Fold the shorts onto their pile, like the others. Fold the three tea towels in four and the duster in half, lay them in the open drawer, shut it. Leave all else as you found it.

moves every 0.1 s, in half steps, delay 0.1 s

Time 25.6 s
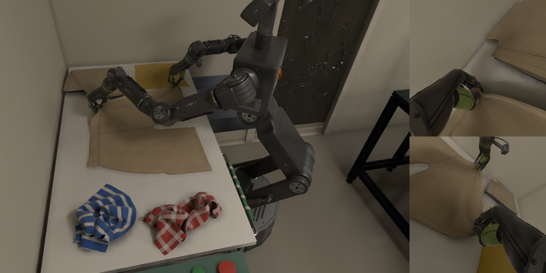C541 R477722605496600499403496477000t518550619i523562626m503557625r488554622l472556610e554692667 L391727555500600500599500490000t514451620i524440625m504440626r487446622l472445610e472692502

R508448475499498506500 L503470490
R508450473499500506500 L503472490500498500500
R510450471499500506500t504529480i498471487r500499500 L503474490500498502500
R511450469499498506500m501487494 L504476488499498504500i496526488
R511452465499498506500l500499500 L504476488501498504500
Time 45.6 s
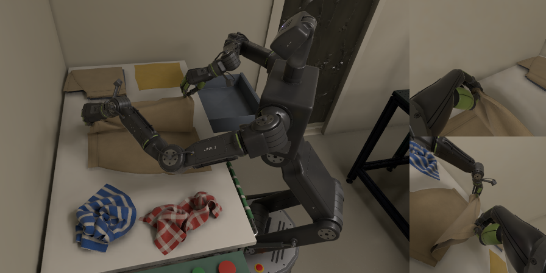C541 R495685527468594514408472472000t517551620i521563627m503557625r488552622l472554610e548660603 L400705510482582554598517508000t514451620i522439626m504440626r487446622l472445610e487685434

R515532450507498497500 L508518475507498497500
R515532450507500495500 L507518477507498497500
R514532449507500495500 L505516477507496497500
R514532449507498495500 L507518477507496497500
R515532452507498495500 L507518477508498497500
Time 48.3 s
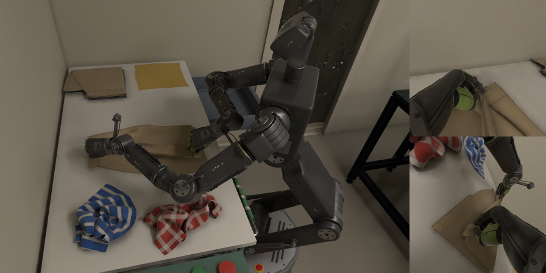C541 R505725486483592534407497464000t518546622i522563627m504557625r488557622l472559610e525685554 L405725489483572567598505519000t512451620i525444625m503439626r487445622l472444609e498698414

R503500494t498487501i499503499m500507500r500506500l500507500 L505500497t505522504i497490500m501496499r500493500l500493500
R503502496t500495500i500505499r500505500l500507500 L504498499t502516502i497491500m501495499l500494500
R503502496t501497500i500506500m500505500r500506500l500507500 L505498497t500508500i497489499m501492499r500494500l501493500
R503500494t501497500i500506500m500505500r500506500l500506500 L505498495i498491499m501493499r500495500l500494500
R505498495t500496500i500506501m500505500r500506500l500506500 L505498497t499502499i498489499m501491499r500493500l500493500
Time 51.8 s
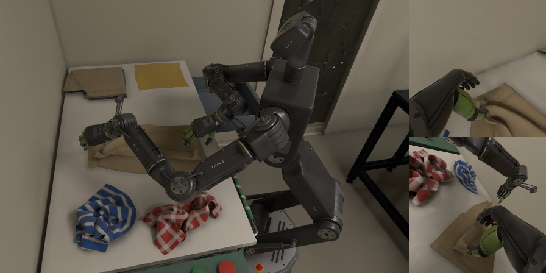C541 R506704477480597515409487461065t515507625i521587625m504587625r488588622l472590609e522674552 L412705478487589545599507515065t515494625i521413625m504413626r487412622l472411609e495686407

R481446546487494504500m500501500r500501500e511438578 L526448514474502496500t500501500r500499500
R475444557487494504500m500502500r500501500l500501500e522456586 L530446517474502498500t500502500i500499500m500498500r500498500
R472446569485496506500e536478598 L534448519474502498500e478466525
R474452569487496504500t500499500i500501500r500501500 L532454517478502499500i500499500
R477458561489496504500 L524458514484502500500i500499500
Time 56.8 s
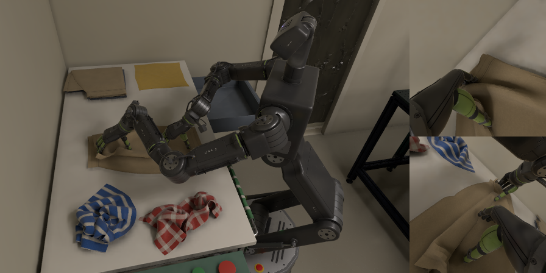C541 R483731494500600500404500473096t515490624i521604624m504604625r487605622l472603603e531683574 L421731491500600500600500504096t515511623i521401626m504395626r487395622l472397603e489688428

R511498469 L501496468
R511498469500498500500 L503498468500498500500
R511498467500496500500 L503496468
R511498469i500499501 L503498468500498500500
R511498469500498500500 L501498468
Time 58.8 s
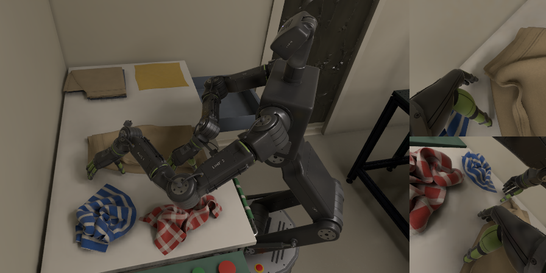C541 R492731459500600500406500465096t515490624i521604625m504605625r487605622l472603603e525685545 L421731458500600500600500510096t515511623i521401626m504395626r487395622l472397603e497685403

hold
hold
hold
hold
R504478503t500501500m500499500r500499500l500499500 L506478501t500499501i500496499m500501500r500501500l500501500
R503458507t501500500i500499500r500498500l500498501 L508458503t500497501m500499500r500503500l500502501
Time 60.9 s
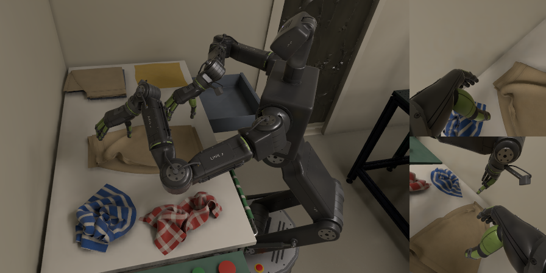C541 R487687499485599495408484465083t515498624i521596626m504597625r488597622l472597606e530654583 L432689468489599499599511511079t515499625i521405626m504404625r487403622l473405607e491672405

R485478599497500506500t500499500i500501500m500499500e566500576 L525480524499500504500t500493500i500505500m500503500r500502500
R489484585497500506500t500505500i500498500m500498500e559504563 L519486521499500504500t500506499i500497499m500500499
R493490562499500504500t500499500i500501500m500499500e542506543 L516494516t500498500i500501500m500502500
R495494532t500507500i500497500m500498500e523498520 L509494507t500507499i500497500m500499500
Rt500498500i500499500m500500501 Lt500505499i500499500
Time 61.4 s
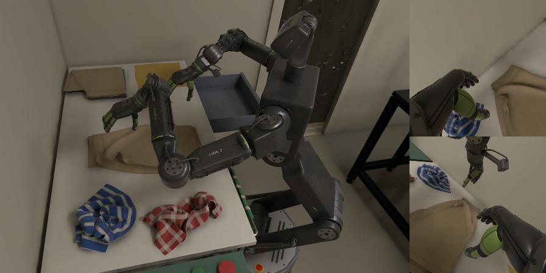C541 R484683520480598493409479465080t515500625i521595626m504595625r488595622l472596606e545655601 L437686474486599499598514510073t515495625i521407626m504407625r487405622l472404607e489671408

R502498500
Lm500499500
B500500501
B502496507
B506490519
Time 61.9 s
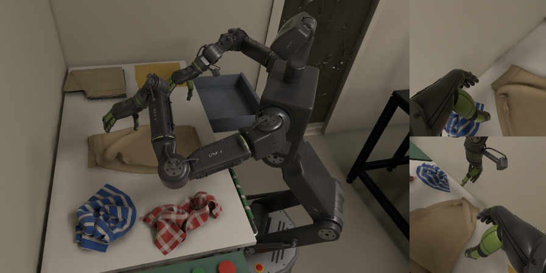C541 R483683520480598493409479465080t515499625i521594626m504595626r488595622l472596606e546654602 L437686473487599499598514511079t515500624i521405626m504406625r487405622l472404607e489671409

B510484533
B513478546
B517473557
B520469565
B522467570
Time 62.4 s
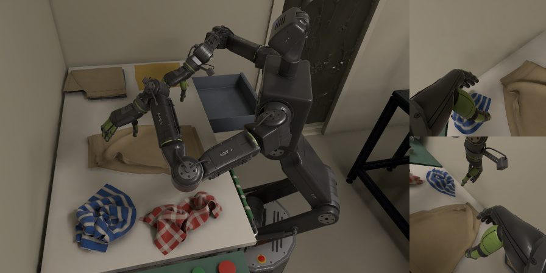C541 R476683516482598490416479451080t515499625i521594626m504595626r488595622l472596606e528654606 L438686461487599496595514527080t515500624i521405626m504406625r487405622l472404607e498671407

B522466572
B522466572
B521466570
B520469565
B517473557
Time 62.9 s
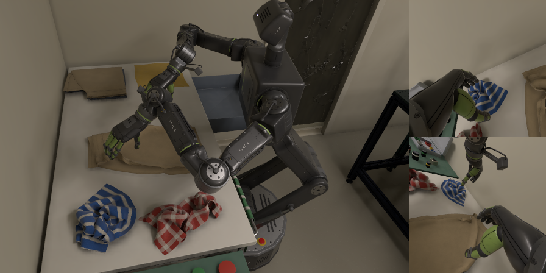C541 R466683506485598485432479430080t515499625i521594626m504595626r488595622l472596606e492654606 L444686443488599493585514551080t515500624i521405626m504406625r487405622l472404607e516671406

B514478547
B510483535
B506490521
hold
hold
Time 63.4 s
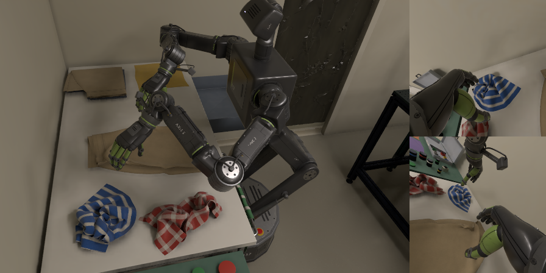C541 R461683500488598483442479421080t515499625i521594626m504595626r488595622l472596606e470654601 L448686435490599491577514563080t515500624i521405626m504406625r487405622l472404607e527671408

hold
hold
hold
hold
hold
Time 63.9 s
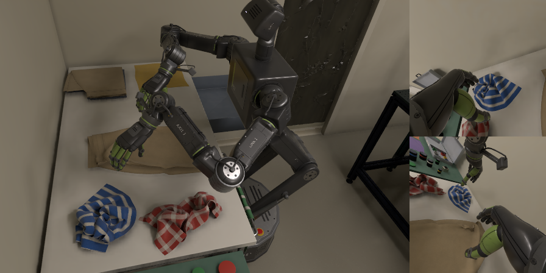C541 R462683499487598484442479421080t515499625i521594626m504595626r488595622l472596606e470654601 L448686434489599492577513562080t515500624i521405626m504406625r487405622l472404607e527671408

hold
R502498502r500499500l500499501 L502498502m500501500l500501500
R492500511t500503500i500499500m500500499 L496502514500506500500t500497500
R480506523502502498500t500510501i500495501m500498500r500497500l500498501 L490506527500514498500t500492501i500503500m500502500r500502500l500502501
R468512536505504495500t500504500i500499500m500499499 L484512542501524496500t500497500i500501500m500501500
R459514543507504495500t500514500i500493500m500496500r500497500l500497501 L476516551501530494500t500490500i500505500m500504500r500503500l500502501
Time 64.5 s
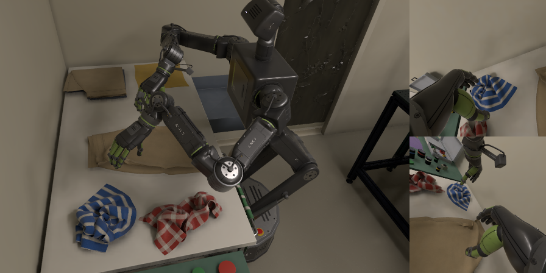C541 R459684502488598485441481421073t515504625i521591626m504594626r488594622l472594607e471655604 L447687438490599493581513557074t515496625i521407626m504407625r487406622l472405607e526672409

R454518540507502495500t500501500i500501500m500499500 L474520553501532494500t500499500i500501500m500501500l500502501
R450520537507502495500t500513499i500494500m500495500r500497500l500498501 L472522551503532496500t500490500i500505500m500504500r500503500l500503501
R451524531507504495500t500494499i500500499m500497500l501498501 L471524548503532496500t500504500i500502500m500502500
R450526527505504495500t500496499i500499499m500496500r500497500l501497501 L469526546501532494500t500502500i500503500m500503500r500503500l500503501
R448528521505504495500i500501500 L469528544501532494500
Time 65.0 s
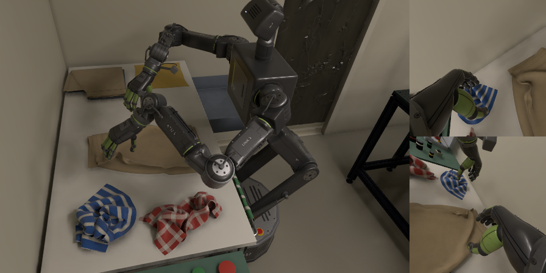C541 R445691512493599492438489422062t515511625i521587626m504589625r488590622l472592608e474657610 L439694452494600497595507529064t515491625i521411626m504411625r487410622l472409609e521675414

R447528516507504495500t500499500m501500500r500497500l500497501 L470528542503530496500t500500499i500503500m500503500r500503500l500502501
R448530509507504495500t500506500i500497500m500499500 L468528540503530496500t500493500m500502500
R449532503507504497500t500503500m500497500r500497500l500498500e491502478 L466530537503532496500t500498500i500503500m500503500r500504500l500503500
R450532497507504497500i500497500m500496500 L466530535501532496500t500493500i500503500m500503500e478502525
R447532492505504497500t500506500i500498500r500497500l500498500 L467532534501530496500t501486498i500508499m500506499r500503500l500502500
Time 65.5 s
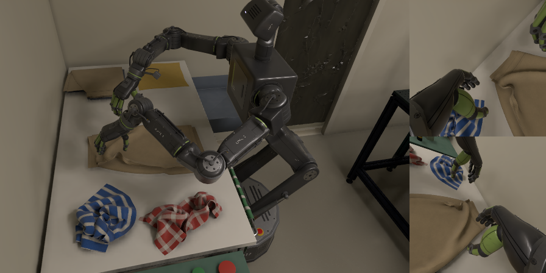C541 R430700516498600498435497424060t515510624i521585625m504586625r488586622l473587610e473659607 L429703463499600499600501499060t515489625i521415626m504414625r487414622l473413610e515678420

R447536488t500501500i500498500m500498500 L465532531502522498500t500498500i500501500m500501500
R445540486502502500500t500506500i500497500r500497500l500498500 L465538531502516500500t500493500i500505500m500504500r500502500l500502500
R442542481t500498500m500498500 L461538529500512502500t499508500i500498500m500500501
R438546479t500499500i501500500m500499500r500498500l500498500 L458542526500512502500t500504500i500501500m500502500r500502500l500502500
R435550474t500503500i500498500m500498500 L454544524500512500500l500501500
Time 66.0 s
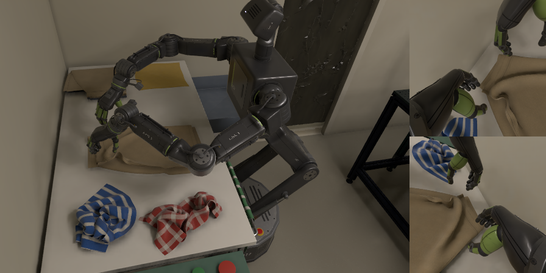C541 R414712512501600500434501425054t515514624i521582626m504583625r488582622l473585609e470663596 L418713472500600500598500481049t515484624i521420625m504419625r487417622l473416609e509679429

R437550473498502502500t500501500i500500499m500499500r500499500l500498500 L457542520500512500500r500502500l500501500
R449540476t500505500i500497500m500498500 L465534515500510502500l500501500
R462528482500502502500t500498500i500499500 L476524511500506502500
R483512489 L489510504
R498502498
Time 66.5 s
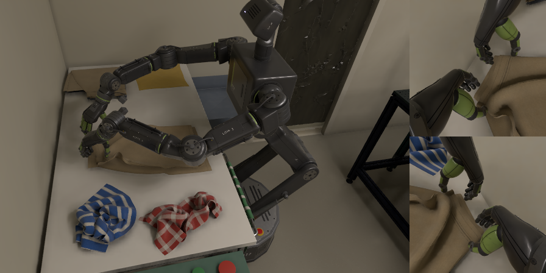C541 R400724506501600500433501426051t515515624i521580625m504581626r488582622l473582609e468670578 L408723476500600500596500472052t515487624i521419626m504419625r488419622l473417609e502680442

R502496500 L502496500500500502500
hold
hold
R500500500 L500502500
R500504498 L496506499
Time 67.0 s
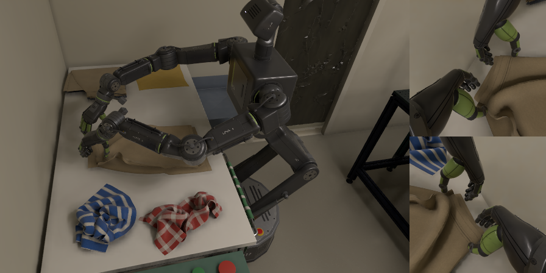C541 R400723506500600500433500426052t515513624i521580625m504581626r488582622l473582609e468670578 L408723476500600500596500472052t515487624i521419626m504419625r488419622l473417609e502680442

R501510496 L494510499
R499512496 L492512501
R498514498500500502500 L494514501500502500500
R500516500 L498516500
R502516500 L502516500
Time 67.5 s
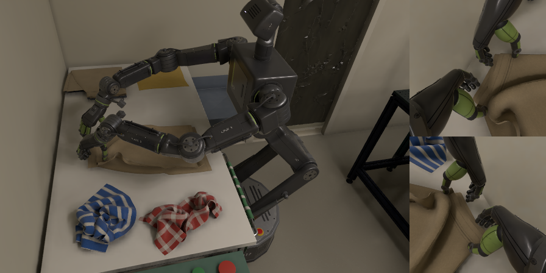C541 R399727505500600500433500426052t515513624i521580625m504581626r488582622l473582609e469672576 L406727476500600500596500471052t515487624i521419626m504419625r488419622l473417609e501681445

R504516501 L504516501
R504512501 L506514501
R502508500 L508510501
hold
R504500501
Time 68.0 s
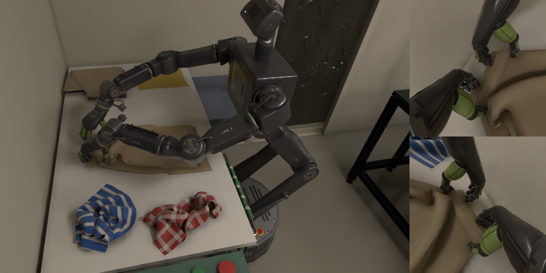C541 R399731505499600500433500426052t515513624i521580625m504581626r488582622l473582609e469674575 L406732476500600500596500471052t515487624i521419626m504419625r488419622l473417609e502683445

L502498500
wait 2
R502500500 L502500500
R502504500 L502502500
R504504501 L504506501
R504504501 L504506501t500499500
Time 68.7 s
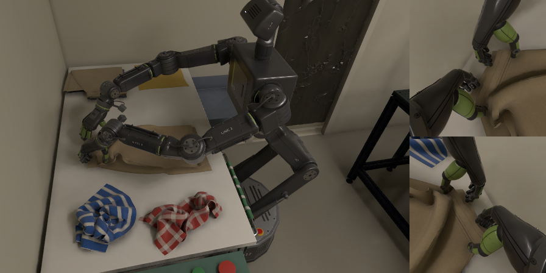C541 R399732505499600500433500426052t515513624i521580625m504581625r488582622l473582609e469675574 L406732476500600500596500471052t515487624i521419626m504419625r488419622l473417609e502683446

R502506500 L502508500
hold
R502506500
hold
hold
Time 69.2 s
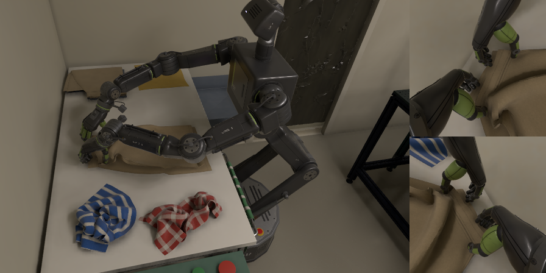C541 R399732505499600500433499426052t515513624i521580625m504581625r488582622l473582609e470675574 L406732476500600500596500471053t515487624i521420626m504419625r488419622l473417609e502683446

R504508501 Li501500500
Rt500501500
L504508499
Rm500499500 Lt501498500
hold
Rr500496500l500497500 Lr500504500l500504500
R504508503t501510499i500495499m500497499r500493500l500494500 L504508499t501489499i499506499m500503499r500506500l500506500
R505506505t502522497i500489499m500494499 L506508499t502477496i499512498m500506499
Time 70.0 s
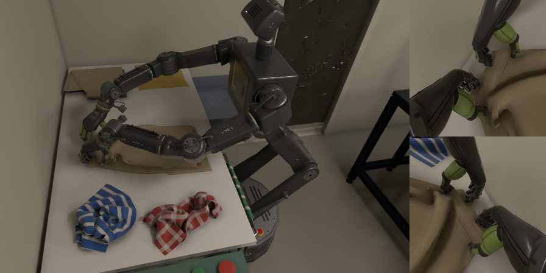C541 R399732505499600500433499426052t515513624i521580625m504580625r488580622l473581609e470675574 L406732476500600500596500471052t515487624i521420626m504419625r488421622l473419609e502683446

R507506505t503537490i499481497m500490498 L508508497t503462490i499520496m500510498l500503500
R505506505t504543483i499476494m500487497r500496500l500497500 L508508497t505457483i499523494m500514497r500504500l500504500
R505506507t503531487i499479495m500487498r500493500l500494500 L507504497t504470487i500518495m500513497r500507500l500507500
R507504507t501511497i500488497m500490499r500491500l500491500 L508504497t501491497i500510498m500511499r500509500l500509500
R509504507t500500502i500491499m500495501r500492500l500491500 L510504498t500500502i500508499m500505500r500509500l500508500
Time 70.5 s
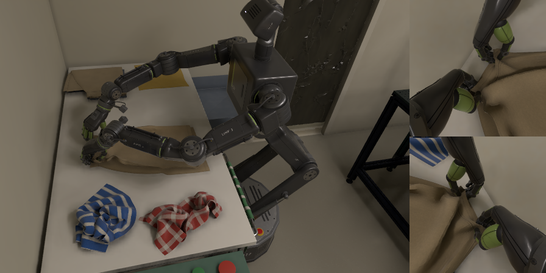C541 R399733505499600499433499426001t517549616i520564623m504566623r488571622l473573609e470675576 L407733476500600500596500471000t517450615i521437622m504435622r488429622l473427609e503684445

R507506507t499496503i500493499r500493500l500492500 L510506498t499505504i500506500m500501502r500507500l500507500
R507508509t499493504i500494500m500498501r500494500 L508508497t499508505i500504500r500506500l500505500
R507508509t498493504i500495500l500496500 L509508495t499508504l500504500
R506508511t499494503i500496500r500496500 L511510496t499506503i500503500m500501501r500503500l500503500
R506510511t499499501i500495499m500498500l500497500 L511510494t499504502i500504500r500502500
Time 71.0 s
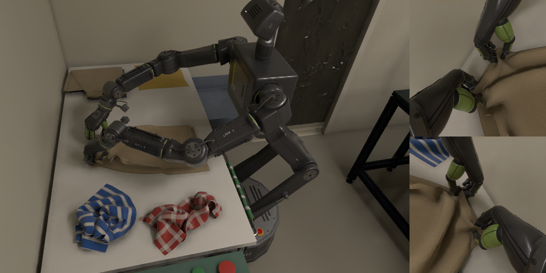C541 R400733506499600499433498426006t516542621i521562625m504563624r488561622l472563609e470676578 L409733476499600501596501471003t517456620i521438624m504437624r488439622l472437609e504685443

R507510509t500504499i500493498m500497500r500497499 L511510494t500496499i500508498m500503500l500502500
R507510509t500508497i500492497m500496499l500498500 L511512494t501488495i499512496m500506498r500502500
R506510511t502517492i499486495m500494498 L511512494t502480490i499517494m500508497l500502500
R506510511t503524487i499482493m501492496r500498500l500499500 L511510492t503477487i499519493m500509497r500502500
R506510511t504529482i499479491m501491496 L511510492t504474484i499522491m500509496l500502500
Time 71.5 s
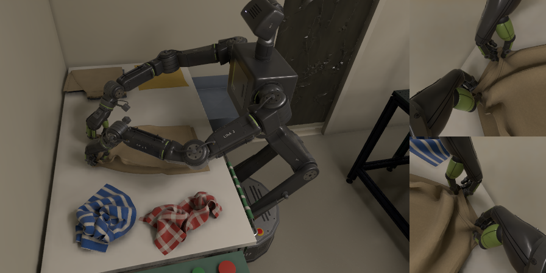C541 R401733507499600499433498426001t517544620i521561624m504560624r488559622l472560609e470676580 L410733476499600501596502471000t517453619i521439624m504441623r488441622l472440609e505686441

R506510511t504530482i499477491m501491496l500499500 L511512492t504474484i498524490m500509496r500502500l500502500
R506510511i499477490m500490496r500497500 L511512494t503475484m501509497r500503500l500502500
R506510513t504529482i500476490l500499500 L511512496t502475484i494525490l500502500
Rt505529481i502475489m500489496r500497499l500498500 Li496527489m501507498r500503499l500502500
Rt504530481i499474489r500496499 L507512493t502475484m500508497l500502500
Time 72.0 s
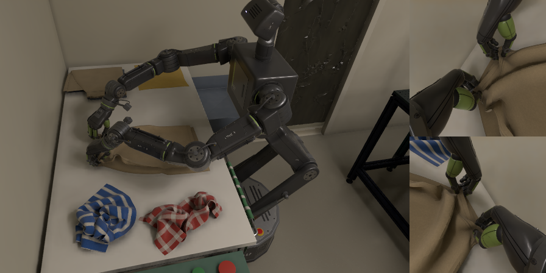C541 R402733508499600499433498426000t518546620i523561625m504559624r488558623l472559609e470676582 L411733475498600501596502471000t520449618i526438625m505446623r488445622l472442609e506687440

Lt501474483i493527489m500507497r500502500l500503500
Rm501489495l500499500 Li495528488m500507497
Rr500497499l500499500 L505512493t503473482
Rt502531481i497474489 Li496529488m501507497r500501500
R503510507 Li496529487r500501500
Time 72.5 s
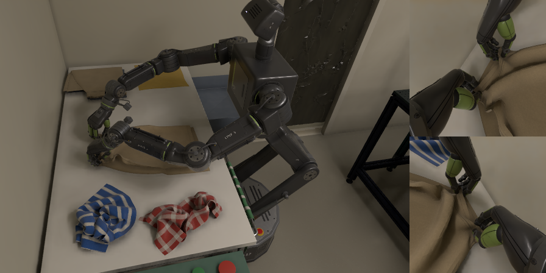C541 R403733508499600499433498426000t519546620i523561625m505558624r487557622l472556609e470676582 L411733476499600501596502471000t518449619i523438626m503448623r488447622l472446609e506687440

Rm500489495r500497499 Lm501508497l500501500
Rt504531480i500472488m500488495l500499500 L503512490i496530487r500501500
Rt504531480 Lt503472481m501508496
Rr500497500 Lr500501500
Lm501508496l500501500
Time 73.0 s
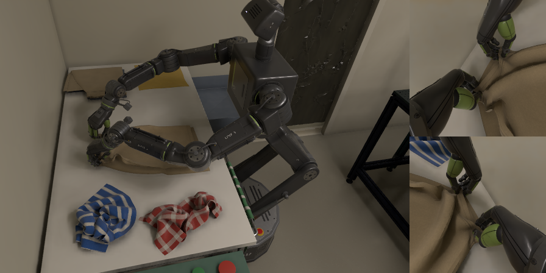C541 R403732508499600498433498426000t518546620i521562626m504557624r487556622l472555609e470676582 L411733475499600501596502471000t519449619i524438626m504448623r488448622l472447609e506686440

R505504509l501499500 L509504493
R509494507502502500500 L513494496496498499500
R517476509501502504500 L520476501495498503500i495531486r500501500
R525458510501502508500 L527456506497498506500t503471481
R531446511501500508500i499471487 L531444509497498508500
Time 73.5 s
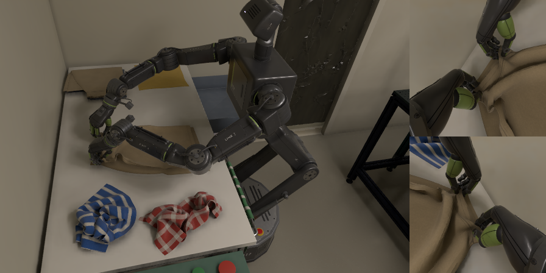C541 R405729509497600499433497426000t518546620i521562626m504557624r487554622l473554609e470675585 L414730476497600499596502472000t519449619i524438627m504448623r488449622l472447609e507687437

R533446511501500508500t503532479 L531444511497498508500
R533448511499502508500 L531446509497500508500t503471480i496532486m501509495l500501500
R533450511499502508500r500498499 L533448509497500508500
R533450511499500508500m501488494 L535450509497500508500
R535450511499500508500 L535450509497500508500r500501500
